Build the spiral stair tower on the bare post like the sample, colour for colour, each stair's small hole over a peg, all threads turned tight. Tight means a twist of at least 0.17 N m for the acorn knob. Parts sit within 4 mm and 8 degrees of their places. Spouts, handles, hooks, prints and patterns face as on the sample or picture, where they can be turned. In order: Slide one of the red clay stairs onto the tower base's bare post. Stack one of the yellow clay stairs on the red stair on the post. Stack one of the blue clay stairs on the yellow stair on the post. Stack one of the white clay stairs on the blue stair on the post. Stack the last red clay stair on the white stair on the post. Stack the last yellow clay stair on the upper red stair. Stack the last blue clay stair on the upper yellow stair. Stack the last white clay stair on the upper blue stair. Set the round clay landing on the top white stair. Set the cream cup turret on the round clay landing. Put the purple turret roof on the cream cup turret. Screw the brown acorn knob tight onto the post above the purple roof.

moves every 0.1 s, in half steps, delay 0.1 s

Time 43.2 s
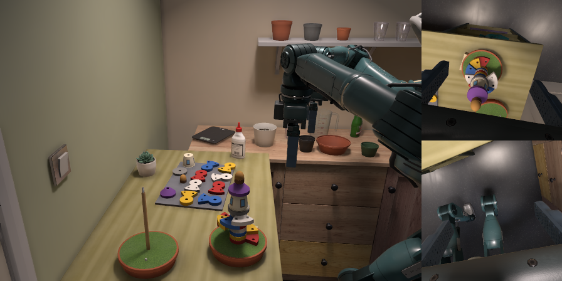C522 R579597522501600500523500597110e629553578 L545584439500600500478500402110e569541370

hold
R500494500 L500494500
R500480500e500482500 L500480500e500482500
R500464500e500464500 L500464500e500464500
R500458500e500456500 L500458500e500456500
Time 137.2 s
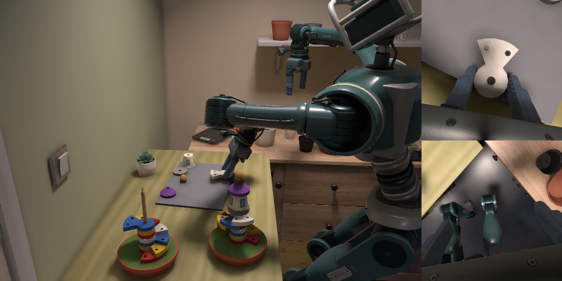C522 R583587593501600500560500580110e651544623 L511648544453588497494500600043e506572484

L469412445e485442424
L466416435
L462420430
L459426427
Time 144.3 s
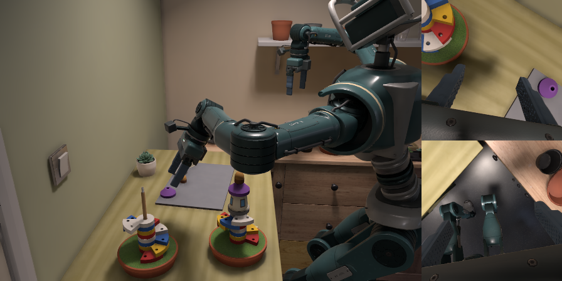C522 R583587593501600500560500580110e651544623 L472620483449586493487500599070e516566414

L518530608500528503500
L513530609501528502500
L509532607503528503500e465498579
L506532607501528504500e470496583
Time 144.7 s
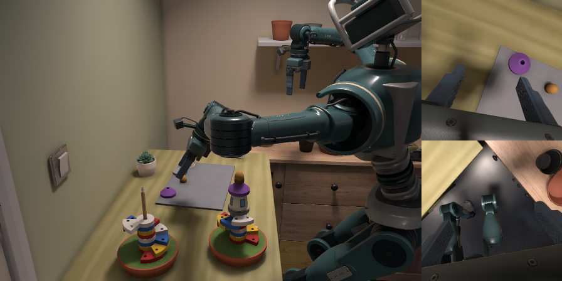C522 R583587593501600500560500580110e651544623 L474626503448585502505500600070e509565427

L503532610501530504500e474504584
L498532609501530502500e480514582
L495532609503528503500e484516581
L491534607503528503500e490518579
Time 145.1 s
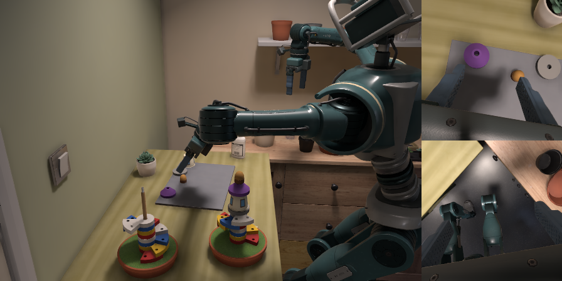C522 R583587593501600500560500580110e651544623 L474633527448584514526500596070e503566445

L488532610503530503500e494518580
L484532605503530503500e500520578
L482526594503528503500
L480522579503524503500
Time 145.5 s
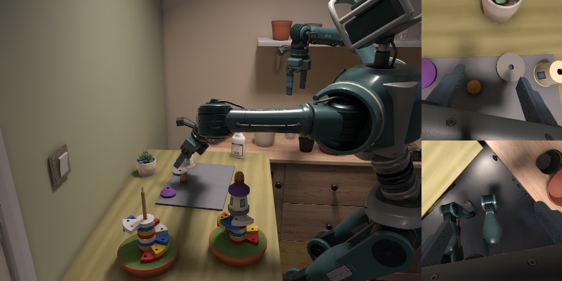C522 R583587593501600500560500580110e651544623 L472640549450583526546500589070e502570463

L484514555503516503500
L487510532501508502500
L492504512
hold
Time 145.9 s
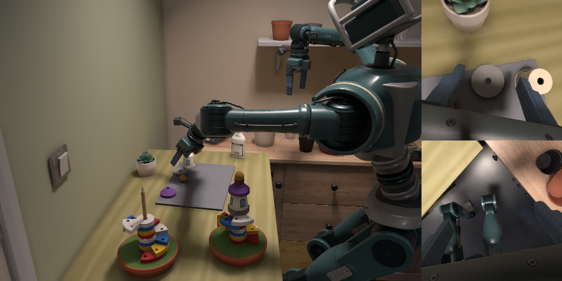C522 R583587593501600500560500580110e651544623 L469643560452582531555500584070e503573472

hold
L500500500
hold
L500504500
L499512498
L497524500
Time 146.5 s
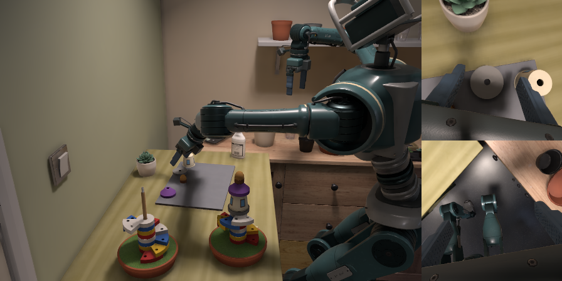C522 R583587593501600500560500580110e651544623 L468644560452582531555500584070e503574473

L497534500
L497536500
L500532500
L500524500
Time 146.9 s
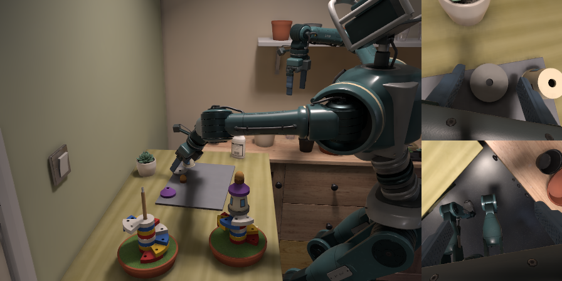C522 R583587593501600500560500580110e651544623 L468651560452582531555500584070e503577474

L500518500
L500510500
hold
hold
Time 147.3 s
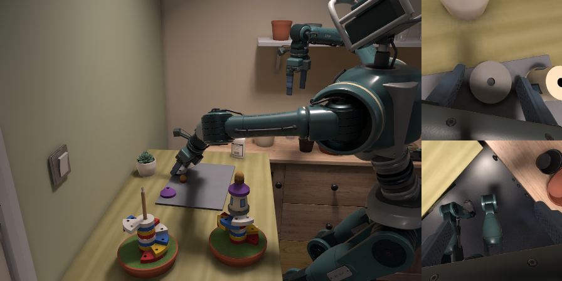C522 R583587593501600500560500580110e651544623 L468654560452582531555500584070e504580474

L500500500500502500475
hold
L500500500500500500500
hold
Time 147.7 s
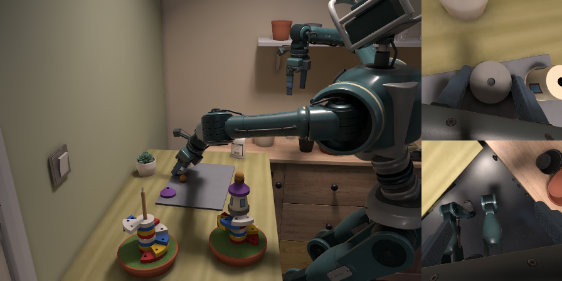C522 R583587593501600500560500580110e651544623 L468654560452582532556500583054e504580474

hold
hold
hold
L500500500500500500490
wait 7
L500500497
hold
hold
hold
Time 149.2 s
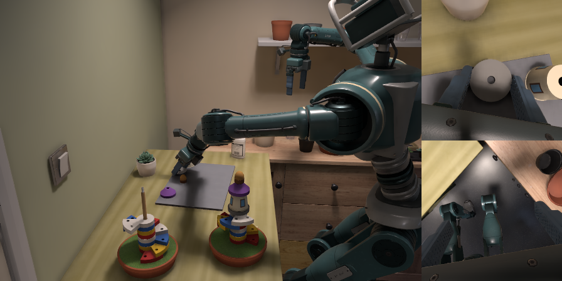C522 R583587593501600500560500580110e651544623 L468654559452582532555500583053e504580474

L497486500500498500500
L496468495500494500500e496480495
L492442481500484500500e494460487
L488424461500476500500
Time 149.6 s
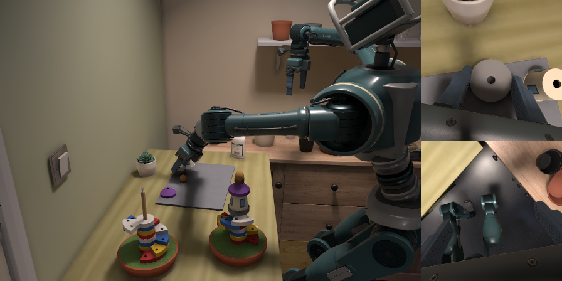C522 R583588593501600500560500580110e651544623 L467650559451582530553500585053e503578474

L486418436500468500500
L485428416500462500500
L484436404500460500500
L485444398499460498500
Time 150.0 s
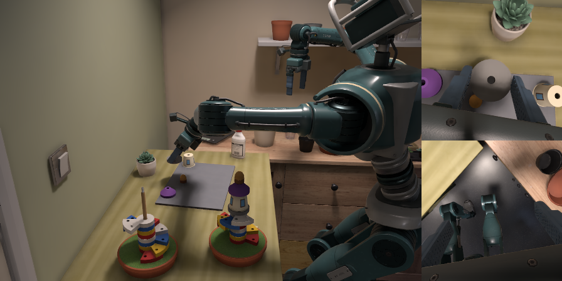C522 R583587593501600500560500580110e651544623 L465633544445582518530500595053e502569465

L486450394499460498500
L487456391498460501500e506478432
L487460388498460501500e510476431
L486462387500460500500
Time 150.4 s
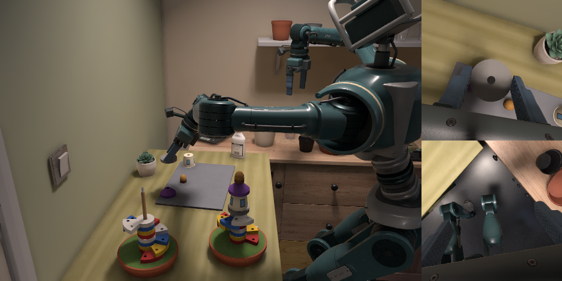C522 R583587593501600500560500580110e651544623 L462623522442582501502500600053e502564450

L487464385499460498500
L489464384499460498500
L490466386500460500500
L490466386500460500500
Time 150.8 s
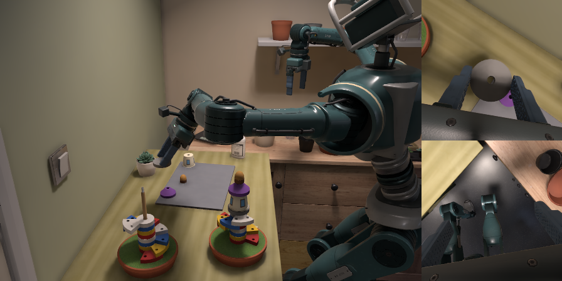C522 R583587593501600500560500580110e651544623 L460615497445582485473500596053e506562435

L491466387497462500500
L491464387497462500500
L491464387500460500500
L491464390500462500500
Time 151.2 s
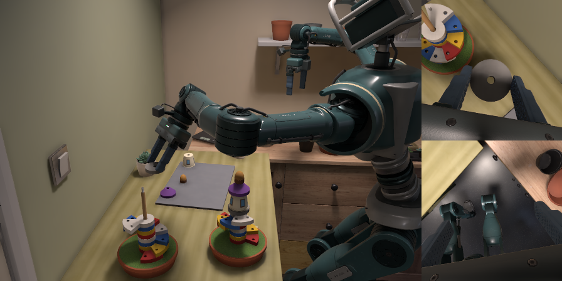C522 R583587593501600500560500580110e651544623 L459607473451582470447500585053e512562422

L496468402500466500500
L497468416498470501500
L497476440498482501500
L497484466
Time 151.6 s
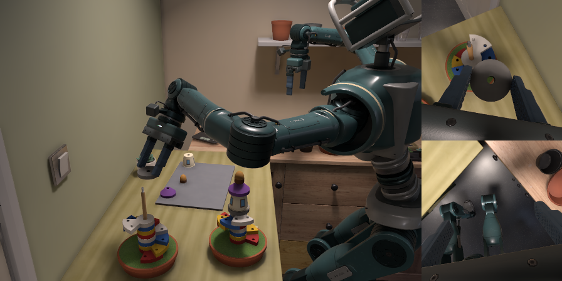C522 R583587593501600500560500580110e651544623 L458600452460582459428500569053e518564411

L500492484500498500500
hold
hold
hold
hold
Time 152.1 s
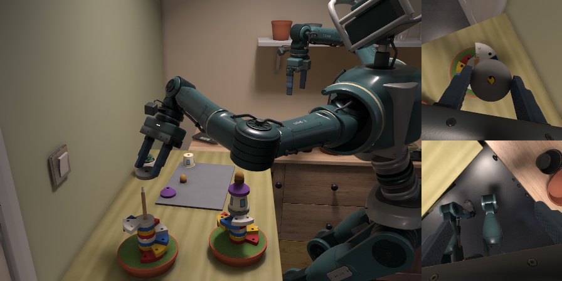C522 R583587593501600500560500580110e651544623 L458599450460582458427500569053e519564410

L498502488
L495502475
L494504458
L492506450
L494512458
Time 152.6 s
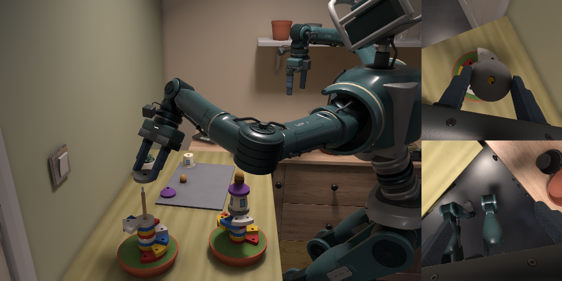C522 R583587593501600500560500580110e651544623 L457600445460582458427500569053e521566407

L497516474
L499520490
L500524497
L500528500
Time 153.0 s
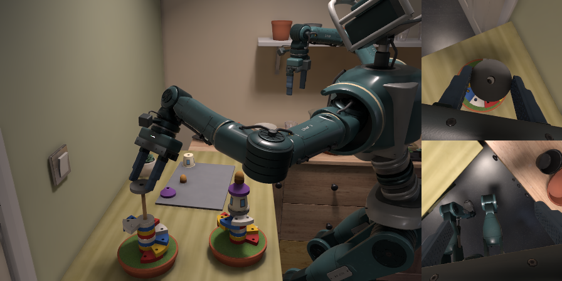C522 R583587593501600500560500580110e651544623 L456603439460582458428500569053e525568404

L500532500
L501550502
L500576500
L500598500
